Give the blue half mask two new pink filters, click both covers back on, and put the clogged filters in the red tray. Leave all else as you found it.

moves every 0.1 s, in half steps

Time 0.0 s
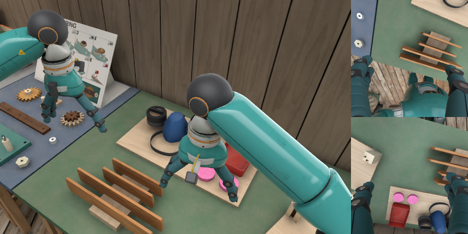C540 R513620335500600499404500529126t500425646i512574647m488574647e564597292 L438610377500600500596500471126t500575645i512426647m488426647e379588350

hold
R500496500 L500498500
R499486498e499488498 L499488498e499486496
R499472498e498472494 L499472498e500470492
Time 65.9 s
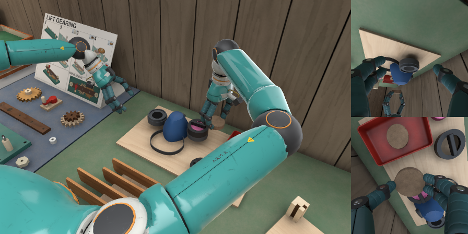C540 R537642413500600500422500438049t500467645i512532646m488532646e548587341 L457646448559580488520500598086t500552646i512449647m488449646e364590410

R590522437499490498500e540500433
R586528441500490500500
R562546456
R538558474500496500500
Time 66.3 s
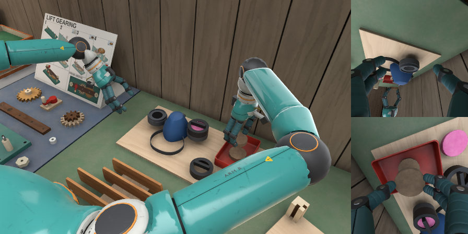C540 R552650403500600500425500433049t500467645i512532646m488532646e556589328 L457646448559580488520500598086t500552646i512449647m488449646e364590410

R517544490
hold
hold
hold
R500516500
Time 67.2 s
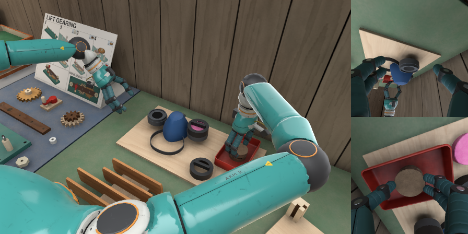C540 R554660402500600500426500433049t500466645i512532646m488532646e557593327 L457646448559580488520500598086t500552646i512449647m488449646e364590410

R500504500t500499500i500501500m500501500
Rt500498500i500502500m500502500
Rt500497500i500503500m500503500
Rt500496500i500504500m500504500
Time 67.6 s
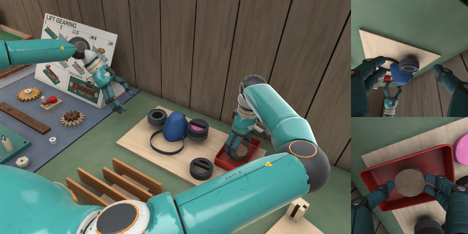C540 R554660402500600500426500433053t500464645i512534647m488535647e557593327 L457646448559580488520500598086t500552646i512449647m488449646e364590410

Rt500495500i500505500m500505500
hold
Rt500498500
hold
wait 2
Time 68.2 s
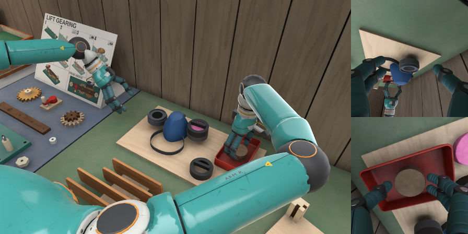C540 R554660402500600500426500433062t500460645i512539647m488539647e557593327 L457646448559580488520500598086t500552646i512449647m488449646e364590410

R497468492500502500500t500497500i500503500m500503500
R492440483500508500500
R486450468500520500500
R481480454498532501500
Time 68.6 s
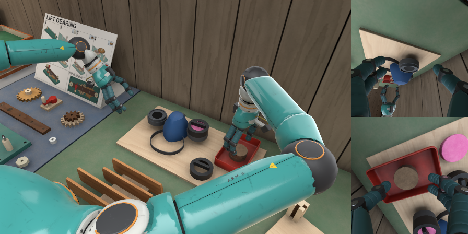C540 R552652398500600500421501438067t500457645i512541647m488541647e558590323 L457646448559580488520500598086t500552646i512449647m488449646e364590410

R480496447500536500500
R478500444500538500500e512480449
R477500442500538500500
R475500444500538503500
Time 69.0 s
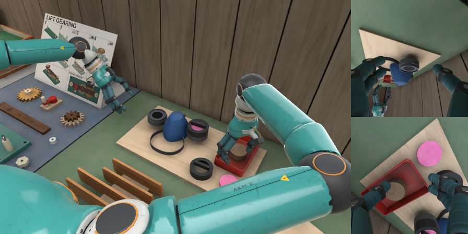C540 R548651386501600501407501462068t500457645i512542647m488542647e560586312 L457645448559580488520500598086t500552646i512449647m488449646e364590410

R476502441500538503500
R477502442500538500500
R481514452500532500500
R485524464498524501500
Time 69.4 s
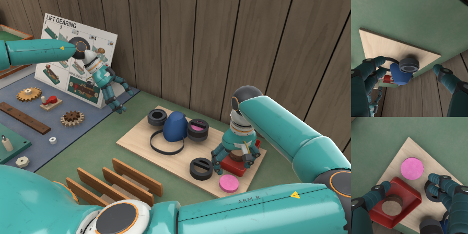C540 R543652375501600501401501488068t500457645i512542647m488542647e561584302 L457646448559580488521500598086t500552646i512449647m488449646e364590410

R491518482498514501500
hold
R500502500
hold
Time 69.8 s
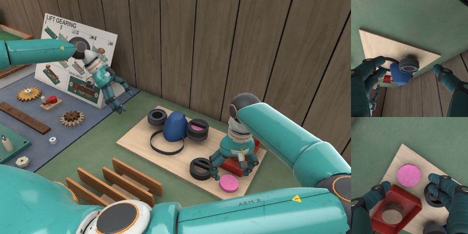C540 R542655372500600500400500495068t500457645i512542647m488542647e561584300 L457646448559580488520500598086t500552646i512449647m488449646e364590410

R500504500t500501500
R504524502t500504500i500497500m500497500
R505546504t500502500i500498500m500498500
R504550505t500504500i500496500m500496500
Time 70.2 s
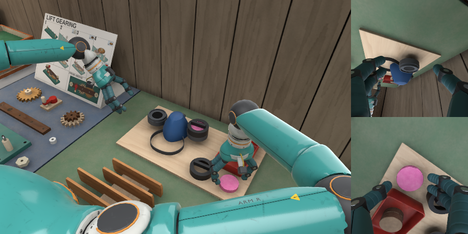C540 R542661372500600499400500495064t500459645i512540647m488540647e561586301 L457646448559580488520500598086t500552646i512449647m488449646e364590410

R500540503t500501500i500499500m500499500
R500524500t500500501
Rt500499500
hold
Rt500504500i500496500m500496500
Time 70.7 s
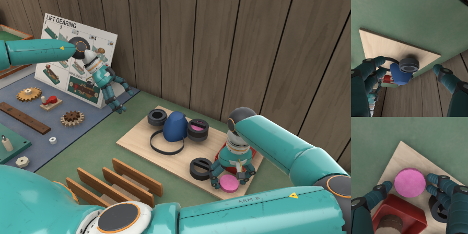C540 R542665373500600500400500495062t500460646i512539647m488539647e561587302 L457646448559580488520500598086t500552646i512449647m488449646e364590410

Rt500505500i500495500m500495500
Rt500505500i500495500m500495500
Rt500505500i500495500m500495500
Rt500505500i500495500m500495500
Rt500501500i500495500m500495500
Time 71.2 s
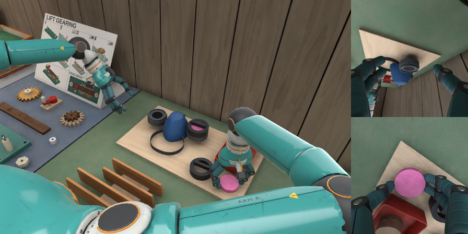C540 R542665373500600500400500495051t500465646i512533647m488533647e561587302 L457646448559580488520500598086t500552646i512449647m488449646e364590410

Rt500503499i500498499m500498499
Rt500508498i500496499m500496499
Rt500513497i500493498m500493498
Rm500492499
Rt500512498i500491499m500491499
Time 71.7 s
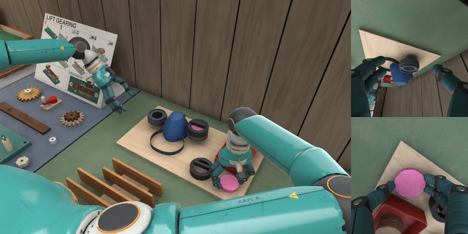C540 R542665373500600500400500495049t500466645i512533646m488533646e561587302 L457646448559580488520500598086t500552646i512449647m488449646e364590410

hold
hold
R500458500
R498416501
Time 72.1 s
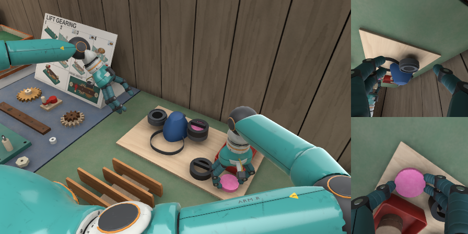C540 R542662373500600500400500495049t500467645i512533647m488533647e561586302 L457646448559580488520500598086t500552646i512449647m488449646e364590410

R495398506
R486406515
R467426540500494500500e492486543
R446450565500486500500
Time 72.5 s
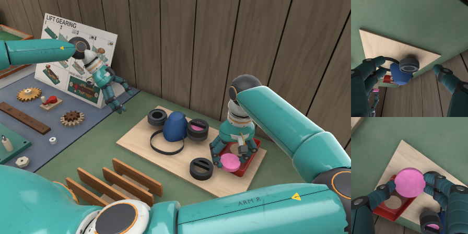C540 R539643377500600500400500493049t500467645i512533647m488533647e560583304 L457646448559580488520500598086t500552646i512449647m488449646e364590410

R433474580500484500500
R429492586500484500500
R428498587500484500500
R428500587500484500500e458504604
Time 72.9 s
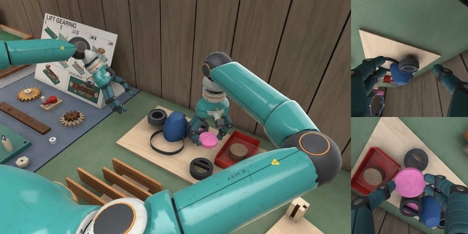C540 R524639395500600500402500481049t500467645i512533647m488533647e555584326 L457646448559580488520500598086t500552646i512449647m488449646e364590410

R428498587500484500500
R429498586502484499500
R429500586502484499500
R428498587502484499500
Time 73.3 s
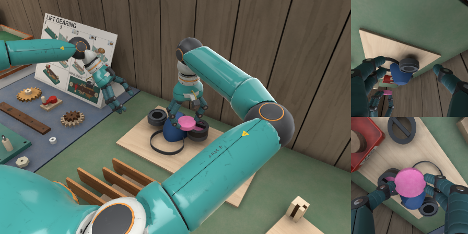C540 R508639413500600500405500469049t500467645i512533647m488533647e543586347 L457646448559580488520500598086t500552646i512449647m488449646e364590410

R428498587501484502500
R428498587501484502500e413500578
R429500586502484499500
R434504582502486499500
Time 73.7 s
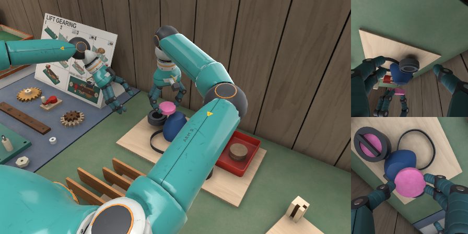C540 R492639432500600499409500458049t500467645i512533647m488533647e525587364 L457646448559580488521500598086t500552646i512449647m488449646e364591410

R450522563502490499500
R469544538502494499500
R489558518
R499556506
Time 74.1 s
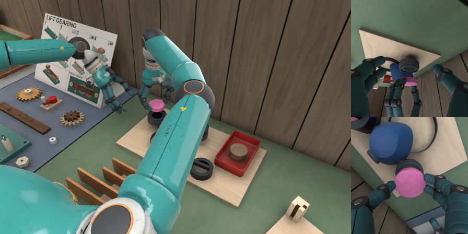C540 R484647441500600499412500453049t500467645i512533647m488533647e512592372 L457646448559580488520500598086t500552646i512449647m488449646e364590410

R502536499
R500512500
R500500500501500502500
hold
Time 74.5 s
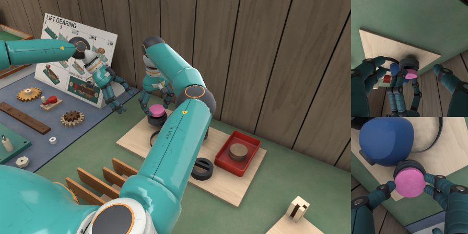C540 R484652441500600500412500453049t500467645i512533647m488533647e513594372 L457646448559580488521500598086t500552646i512449647m488449646e364590410

hold
R500506500
R502510499
R502514499
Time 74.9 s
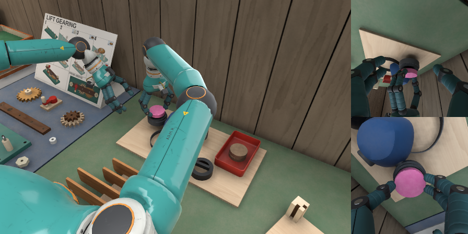C540 R485653441500600500412500453049t500467645i512533647m488533647e513595371 L457646448559580488520500598086t500552646i512449647m488449646e364590410

R501514502t500508499i500493499m500493499
Rt500503500i500498500m500498500
Rt500499500i500501500m500501500
R500500500t500498500i500502500m500502500
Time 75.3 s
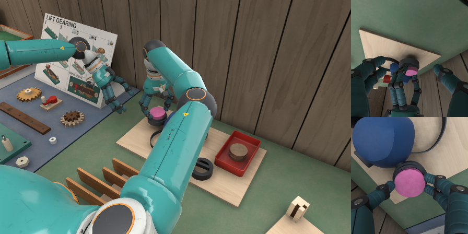C540 R485655441500600500412500453051t500465646i512533647m488534647e513596371 L457646448559580488520500598086t500552646i512449647m488449646e364590410

Rt500497500i500504500m500504500
Rt500496500i500504500m500504500
Rt500494500i500506500m500505500
Rm500504500
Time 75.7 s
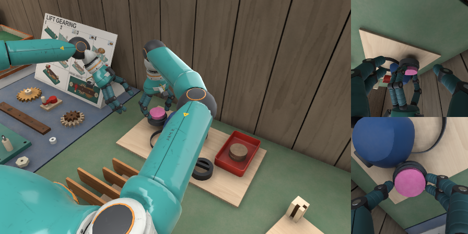C540 R485655441500600500412500453059t500461646i512537647m488538647e514596371 L457646448559580488520500598086t500552646i512449647m488449646e364590410

Rt500497500
hold
hold
hold
R499468498t500508500i500492500m500491500e497478500
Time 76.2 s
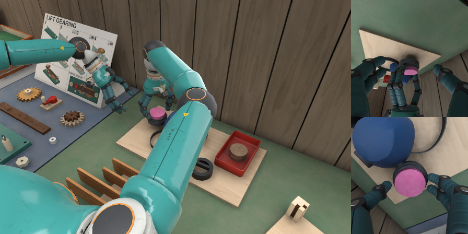C540 R485654441500600500412500453064t500459646i512540647m488540647e514596371 L457646448559580488520500598086t500552646i512449647m488449646e364590410

R502438496500498500500t500512500i500488500m500488500e499462496
R513430478500492500500t500512500i500488500m500488500e524456482
R530446453500486500500t500512500i500488500m500488500e558470467
R547470432501480502500t500513500i500487500m500487500e586484451
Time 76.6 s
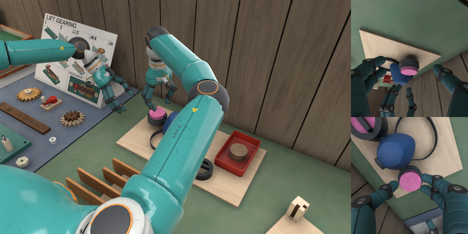C540 R489641435500600501416500447036t500473646i512526647m488526647e519588368 L457646448559580488520500598086t500552646i512449647m488449646e364590410

R556494418501476502500t500504500i500498500m500498500e596494438
R557508412500474503500t500505499i500496499m500496499e593500430
R557504412500474503500t500504500i500496500m500496500e584498425 L503500500
R557506412500474503500t500504499i500496499m500496499e576500421 L519504496
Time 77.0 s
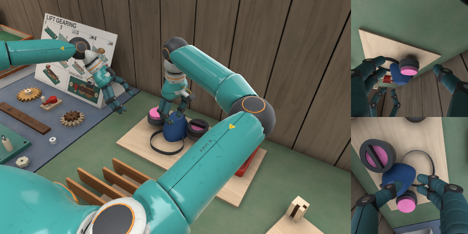C540 R502641416498600502427500432023t500480645i512520647m488520647e539587352 L457646448559580488520500598086t500552646i512449647m488449646e364591410

R558504414501474502500t500506498i500495499m500495499e568498417 L540510493
R560506413500474500500t500502500i500497500m500497500e561498412 L550514490
R557508412498474501500t500502500i500498500m500498500e553498410 L551514492
R555510414500472503500t500505499i500496499m500496499e546496405 L550510490
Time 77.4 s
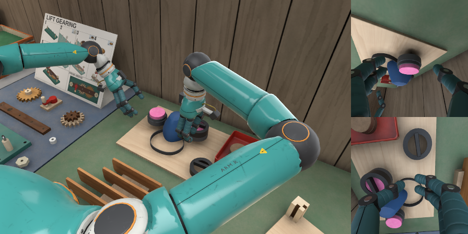C540 R514643397497600503442500419016t500483645i512517646m488516646e553587333 L468648446559580488521500598086t500552646i512449647m488449646e372592410

R553518418500474503500t500501500i500499500m500499500e538496407 L548512491
R542542439498482501500t500498501m500501501 L548512491
R525558464500490500500i500501501m500502501 L547512492
R512544483 L529510496
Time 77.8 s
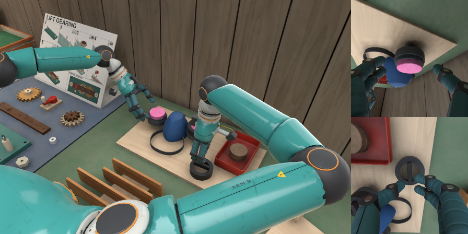C540 R522652386496600503452500412016t500483645i512516646m488516647e559588318 L478651444559580487521500598086t500552646i512449647m488449646e382594409

hold
hold
hold
R500522503 L513524498t500497500i500503500m500503500
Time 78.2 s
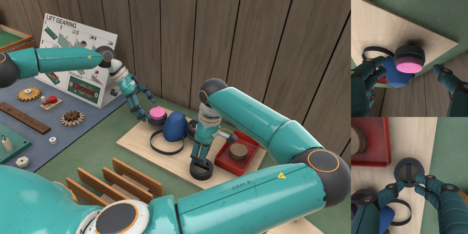C540 R522652386496600503452501412017t500483646i512517647m488517647e559588317 L478651444559580488520500598086t500552646i512449647m488449646e383595409

R500540503 L529544496i500502500
R501542502 L532550493i500503500
R500528500 L526534495t500498500m500502500
R500516500 L513520498t500499500m500501500
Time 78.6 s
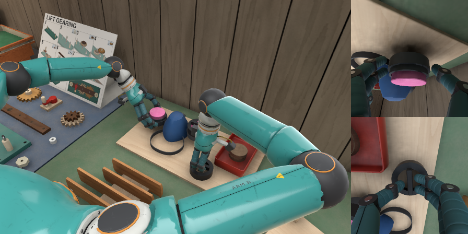C540 R522660386496600503452500412017t500483646i512517647m488517647e559591318 L484661443559580487521500598080t500549646i512452647m488452646e390600408

Lt500498500i500502500m500503500
Lt500501500i500500499m500499500
Rt500504500i500496500m500496500 Lt500497500i500504500m500504500
Rt500505500i500495500m500495500 Lt500496500i500505500m500505500
Rt500505500i500495500m500495500 Li500505500
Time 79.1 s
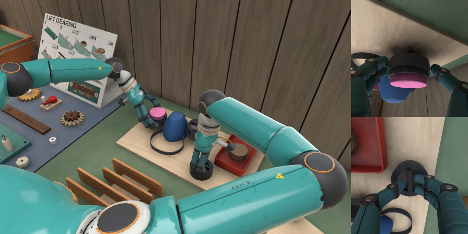C540 R522661386496600503452500412012t500485646i512514647m488514647e559591318 L484661443559580488520500598075t500547646i512455647m488455646e390601408

Rt500505500i500495500m500495500 Lt500497500i500505500m500505500
Rt500503500i500495500m500494500 Lt500498500i500505500m500505500
Rt500502499i500498499m500498499 Lt500502500i500501500m500501500
Rt500505497i500496498m500497498 Lt500497500i500502500m500502500
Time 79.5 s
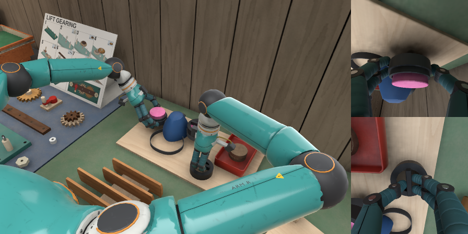C540 R522661386496600503452500412007t500487646i512511647m488511647e559591318 L484661443559580488521500598070t500546646i512458647m488458647e390601408

Rt500509496i500495497m500495497 Lt500492500i500504500m500504500
Lt500490500i500505500m500505500
Ri500494498m500494498 Lt500491499i500506499m500506499
Li500507499m500507499
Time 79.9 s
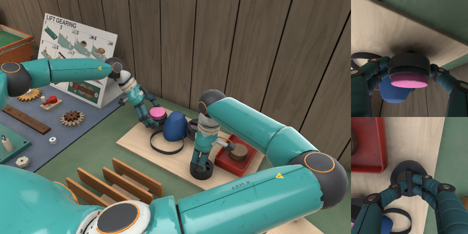C540 R522661386496600503452500412006t500488645i512511647m488511647e559591318 L484661443559580488520500598068t500543646i512459647m488459646e390601408

hold
Lm500507500
R500492500t500511495i500491496m500491496 Lt500488499i500509500m500510500
R500458500t500524487i500481491m500481491 Lt500473494i500521497m500521497
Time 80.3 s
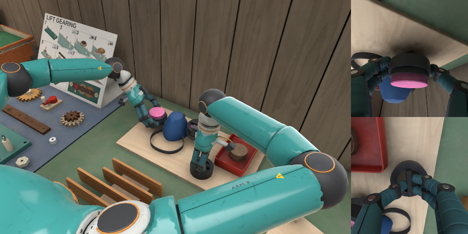C540 R522659386496600503452500412005t500489645i512511646m488511646e559591318 L484661443559580488521500598066t500543645i512460646m488460647e390601408

R497420502t500536475i500470483m500470483 Lt500457486i500533492m500533492
R493404510t500539470i500467480m500467480e494466505 Lt500453482i500536489m500537489
R488408524t500538471 Lt500452481i500539488m500539488
R476432555 L500500500
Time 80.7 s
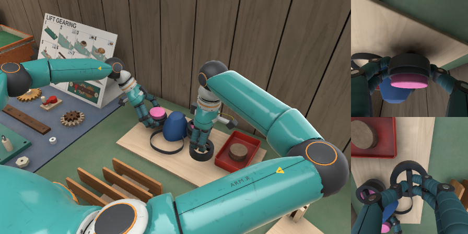C540 R520640390496600503452501412003t500491644i512511646m488511646e558585320 L484661443559580488521500598064t500541645i512461646m488460646e390601408

R462458583t500537472
R453480598
R453492600e446500598
R454498602
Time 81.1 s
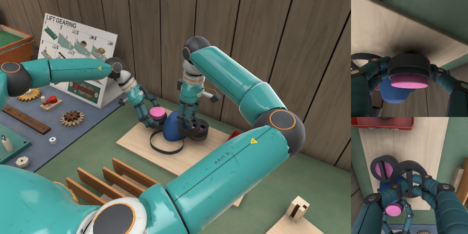C540 R510636410496600502452500412003t500491644i512510646m488511646e549586340 L484661443559580488521500598064t500542645i512460646m488460646e390601408

R452498603
R450500600
R448498597
R437498580
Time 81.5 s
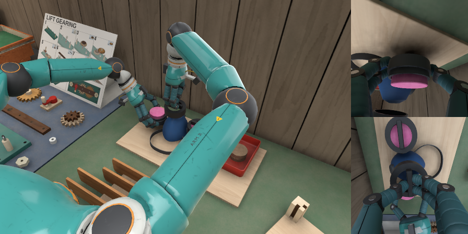C540 R499636431495600502452499412003t500491644i512510646m488511646e532587359 L484661443559580488521500598065t500542645i512460646m488460646e390601408

R430504560
R435518544
R447532532e452512529
R466542521e472514516
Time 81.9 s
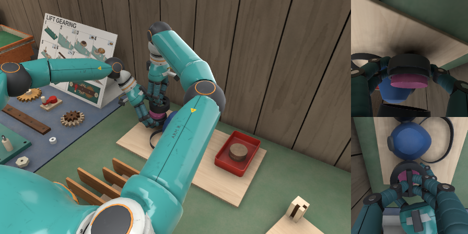C540 R486640440496600502452500412003t500491644i512510646m488511646e517589369 L484661443559580488521500598065t500542645i512460646m488460646e390601408

R481542512
R492530503
hold
hold
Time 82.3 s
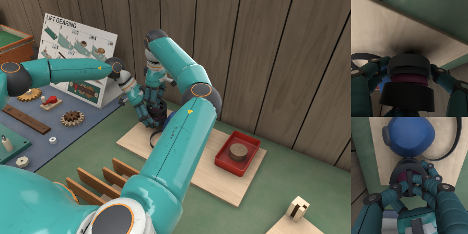C540 R484645441496600502452500412003t500491644i512510646m488511646e516592370 L484661443559580488521500598065t500542645i512460646m488460646e390601408

hold
R504510505490500507500t500536473i500467479
R507520510482500513500
R503522508486498511500
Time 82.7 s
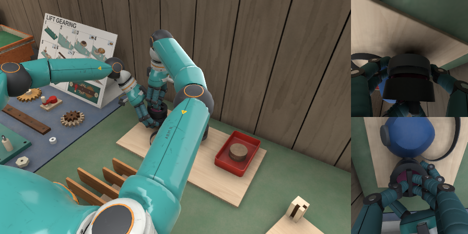C540 R485648442490599495452490413003t500491644i512510646m488511646e512594372 L484661443559580488521500598065t500542645i512460646m488460646e390601408

R501514502
R500512497
R502512499
hold
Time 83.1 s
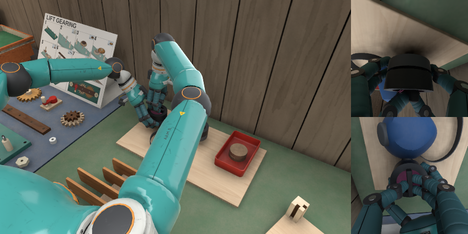C540 R485651441489599493453489412003t500491644i512510646m488511646e510596373 L484661443559580488521500598065t500542645i512460646m488460646e390601408

hold
hold
R500506500 L500496500
R500514500 L500490500
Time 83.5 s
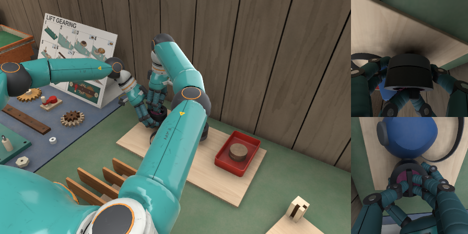C540 R485651442489599494453489412003t500491644i512510646m488511646e510596373 L484661443559580488521500598065t500542645i512460646m488460646e390601408

R500520500 L500486500
R503524500 L501480502
R503530500t500535474i500466479m500466479 L503474500
R503534500t500536473i500467481m500467481 L503470500
